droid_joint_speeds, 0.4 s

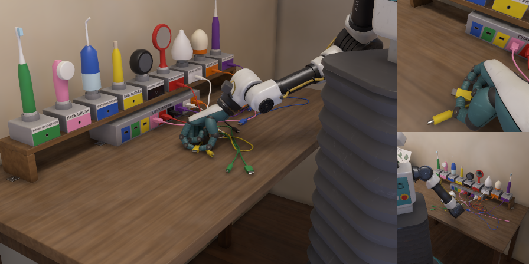R joints -28 32 103 10 -31 67, 344 -381 -3, 28 36 -89, 79 -61 0, 5, tips 19 32 107, 19 59 109, 7 44 66, -10 40 59, -21 40 53. Torso joints 427. Base. Camera 626 765 533, -23 -90 -38, -97 25 -1

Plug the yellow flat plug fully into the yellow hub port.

[0.10, -0.14, -0.03, -0.38, -0.20, 0.42, 1.00, 0.000, 0.000, 0.000, 0.000, 0.000, 0.000, 0.000, 0.003, -0.006, 0.000, 0.002, -0.002, -0.001, 0.002, -0.004, 0.000, 0.000, 0.000, 0.000]
